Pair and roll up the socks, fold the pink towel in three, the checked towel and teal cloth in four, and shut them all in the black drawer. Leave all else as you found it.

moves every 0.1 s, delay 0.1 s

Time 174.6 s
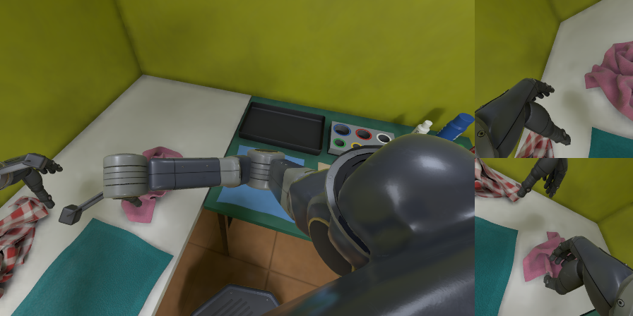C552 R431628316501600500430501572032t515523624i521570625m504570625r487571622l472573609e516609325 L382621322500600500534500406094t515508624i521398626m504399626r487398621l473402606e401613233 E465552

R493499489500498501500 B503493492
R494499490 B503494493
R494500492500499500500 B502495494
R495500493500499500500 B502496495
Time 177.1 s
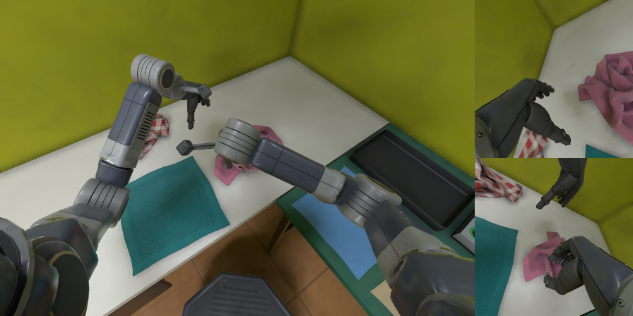C555 R498628339500600499495501600032t515523624i521570625m504570625r487571622l472573609e570606292 L476621379500600500460500408094t515508624i521398626m504399626r487398621l473402606e429612301 E509555

hold
hold
hold
hold
R500501499t500501500i500499500m500499500r500499500l500499500 L502500500500501500500t500497500i500501500m500501500r500503500l500504502
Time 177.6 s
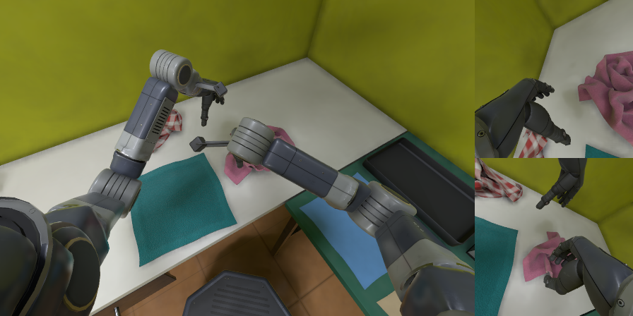C555 R501628339500600499498501600032t515523624i521570625m504570625r487571622l472573609e571606290 L480621379500600500458500409094t515508624i521398626m504399626r487398621l473402606e431612303 E510555

R500502499t500503500 L505501501500503500500t500489500i500510500m500510500r500512500l500511504
R500503499t500501500 L508502502500505500500t500488500i500511500m500511500r500513500l500512503
R500505499500501500500t500505500i500498500m500499500 L510503502500506500500t500489499i500509499m500511499r500512500l500510501
R500506499t500499500i500501500 L510503502500507500500t500489500i500509500m500511500r500512500l500511500
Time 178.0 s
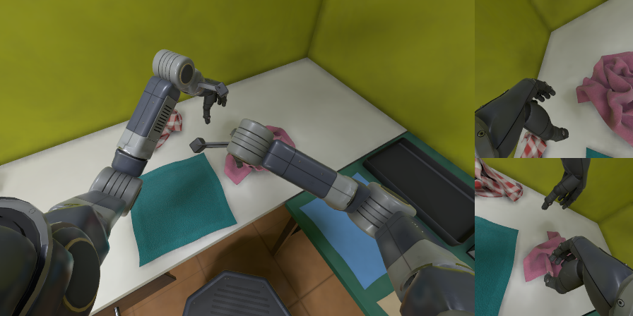C555 R501629339500600499498501600028t515526624i521568625m504569625r487570622l472572609e571607289 L483622380500600500452500412070t515495624i521410626m504410625r487411621l473416609e432611304 E510555

R500506499i500501500 L510504503501507500500t500487500i500511500m500512500r500512500l500511500
R500505499 L510504503501507500500t500488500i500512500m500512500r500512500l500510500
R500505499501501500500m500501500 L510504502500507500500t500490500i500511500m500512500r500512500l500504500
R500506499 L509505502500507500500t500491500i500511500m500507500r500505500l500503500
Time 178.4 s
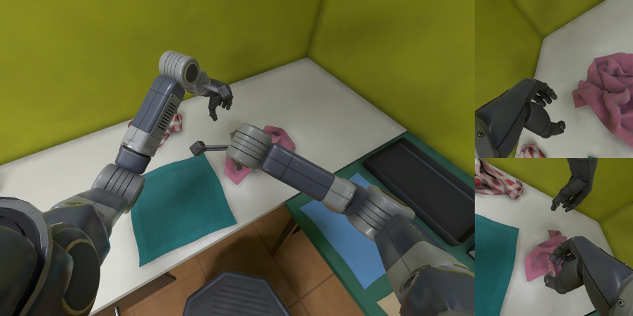C555 R501632339500600499499501600030t515524624i521569625m504569625r487570622l472572609e571608289 L487624382500600500444500417044t515482624i521422626m504423625r487425621l473427609e433611305 E510555

R500506499 L509505502500507500500t500496499i500503499m500501499r500503500l500501500
R500506500500501500500 L509505502500507500500t500499500i500503500m500503500r500502500l500501500
R500506500 L508506502500506500500t500499500i500503500m500502500
R499506499 L508506502500506500500t501491498i500507499m500504499
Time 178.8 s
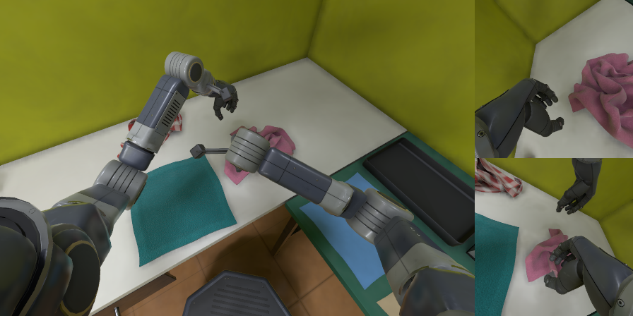C555 R501635339501600500500500600030t515524624i521569625m504570625r487570622l472572609e571609287 L491626383500600500435500424033t515477624i521429625m504429625r487430621l473429609e434609307 E510555

R500506499 L508506502501507500500t500498500i500502500m500501500
R500507499500501501500 L507506502501507500500t500492498i500504499m500503499
R500507499 L507506501500505499500t499503501i500498500m500501500
R500506499501501500500 L507506501500504499500t500497500i500501500
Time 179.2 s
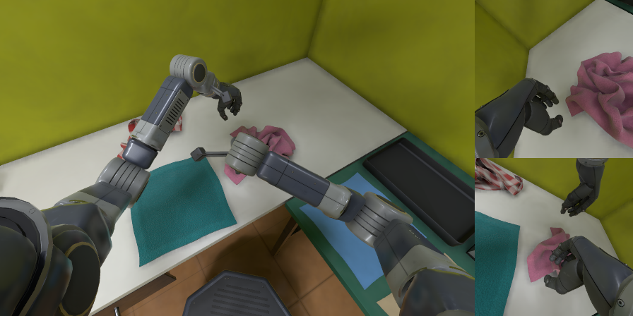C555 R500638339500600500501500600030t515524624i521569625m504570625r487570622l472572609e570610286 L494630384500600500428500431022t515470623i521435625m504432625r487431621l473429609e436609308 E510555

R500506500 L507507501501503500500t500504502i500497501m500499501
R500507499501501500500 L506508500501502500500t500503501
R500507499501501500500 L506509500501502499500
R500507499 L506508501501503499500
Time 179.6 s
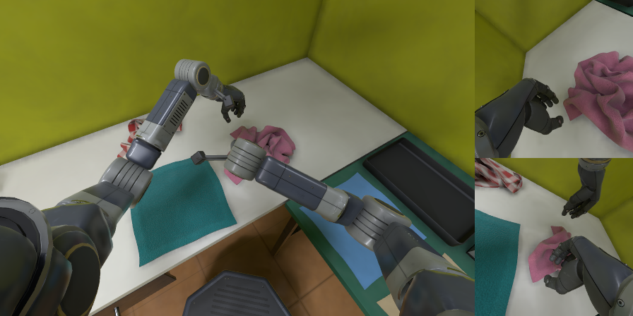C555 R500641339500600501502499600030t515524624i521569625m504570625r487570622l472572609e570612285 L497633385501600501425501434027t515474625i521432626m504431625r487431621l473429609e437609308 E510555

R499507499501501500500e501500499 L506508501501503499500
R500507499 L505509500
R500507500501501500500 L505509500500502499500
R500507499 L504509500500503499500
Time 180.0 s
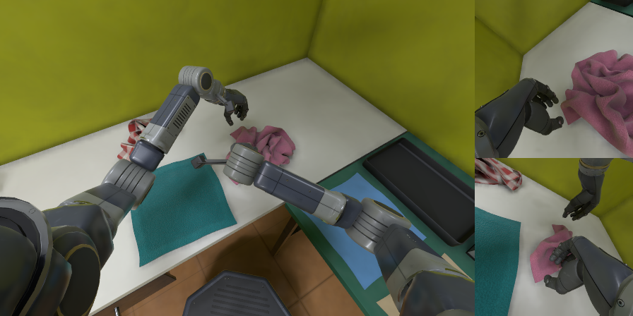C555 R500644339500600502503498600030t515524624i521569625m504570625r487570622l472572609e571613284 L499637386502600502423503436028t515475625i521432626m504431625r487431621l473429609e438610307 E510555

R499506499501500500500 L504507500501502500500
R500504499 L503505499501501500500
R500502499501501500500 L502503499
hold
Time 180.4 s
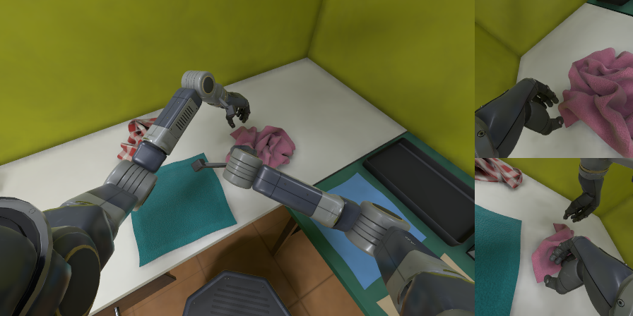C555 R500647340500600504504496600030t515524624i521569625m504570625r487570622l472572609e570614283 L501641386503600502421503439028t515475625i521432626m504431625r487431621l473429609e439610307 E510555

R500500499500500500500 L500500499
hold
L500499499
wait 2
R501499499
R502499499 L501498499
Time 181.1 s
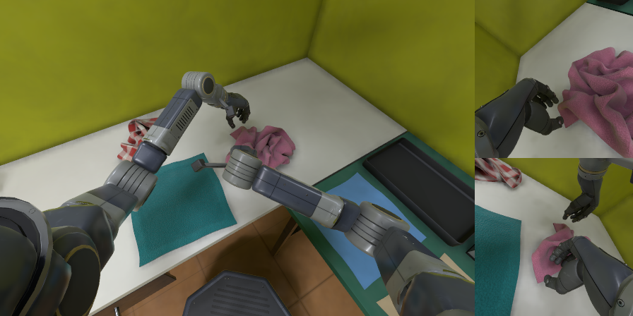C555 R500647340500600503504496600030t515524624i521569625m504570625r487570622l472572609e570614283 L501641386503600502421503439028t515475625i521432626m504431625r487431621l473429609e439610307 E510555

hold
hold
hold
R500501499 L500502499500501500500
R500502499 L500504500
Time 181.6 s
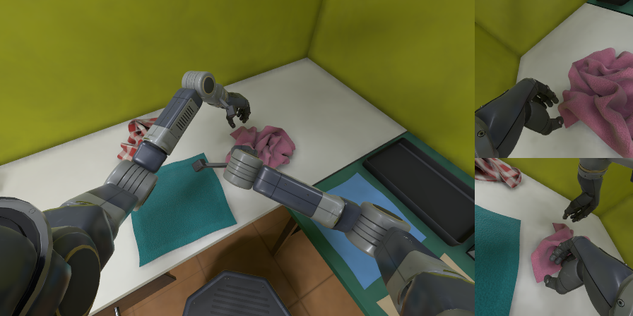C555 R500647340500600504504496600030t515524624i521569625m504570625r487570622l472572609e570614282 L501641386503600502421503439028t515475625i521432626m504431625r487431621l473429609e439610307 E510555

R500503499 L500507500
R500504499 L499509501500501500500
R500505500 L499510501
R501505500 L499509501500501500500
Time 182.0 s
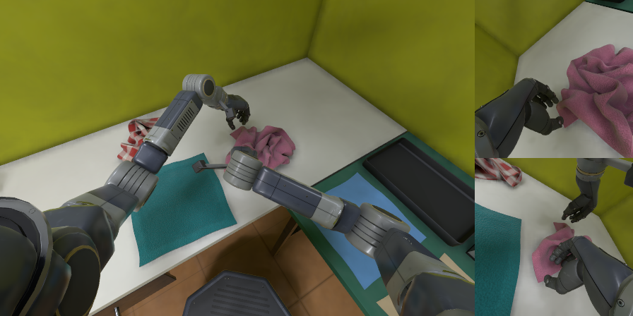C555 R500648340500600503504497600030t515524624i521569625m504570625r487570622l472572609e570614282 L500644387503600502420503440028t515475625i521432626m504431625r487431621l473429609e440611307 E510555

R501504500 L499509500
R500504500 L500509500501501500500
R500505500 L500510499
R500505500 L501509499500501500500
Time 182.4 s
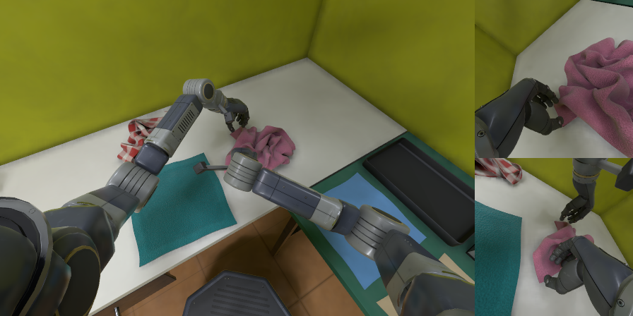C555 R500651340500600503504497600030t515524624i521569625m504570625r487570622l472572609e570615281 L500649388503600502419504441028t515475625i521432626m504431625r487431621l473429609e440612306 E510555

R500504502 L502509500
R501504502 L503509501
R501505501 L503508500
R500506500 L502507500
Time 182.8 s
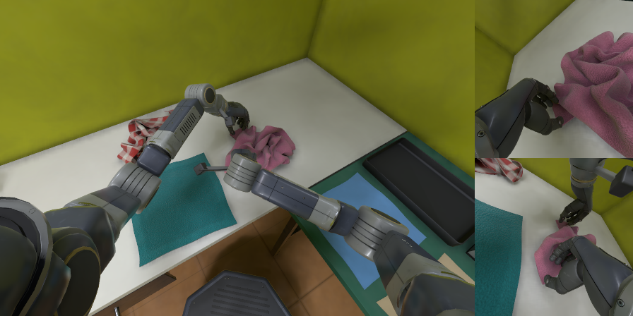C555 R500653341500600503504497600030t515524624i521569625m504570625r487570622l472572609e570616280 L501653388503600502419503442028t515475625i521432626m504431625r487431621l473429609e442612306 E510555

R500504499 L501505499
R500503499 L501503499
Rr500497500l500497500
Rt500505500i500498500m500499500r500495500l500495500
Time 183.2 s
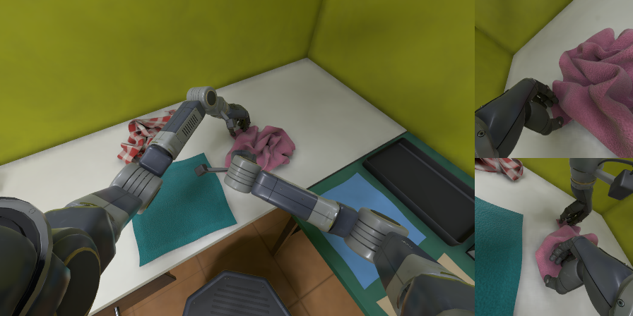C555 R500655342500600504504496600030t515524624i521569625m504570625r487570622l472572609e570616280 L501655389503600502419504442028t515475625i521432626m504431625r487431621l473429609e442612306 E510555

Rt501509498i500496499m500498499
Rt501510498i500495499m500497499r500497500l501497500 Lm500501500
Rt501506499m500498500r500497500l501498500 Lt501499500
Rt501508498i500495499m500497500 Lt501494500i500506500m500505500r500505500l500505500
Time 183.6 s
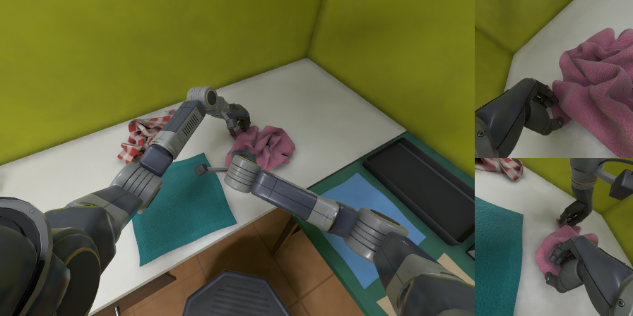C555 R500655342500600504504496600018t516533622i521565624m504567624r487566622l472567609e570616280 L501655389503600502419503442028t515475625i521432626m504432625r487431621l473429609e442612307 E510555

Rt502520493i499489497m500494499r500497500l500498500 Lm500505500
Rt504531485i499482494m500490497l500498500 Lt500494500i500506500m500505500r500505500l500505500
Ri499484494m500490497r500497500l500497500 Lt500495500i500506500m500505500r500505500l500505500
Rt503522488i499483494m500492498r500496500l500497500 Lt500495500i500506500m500505500r500505500l500505500
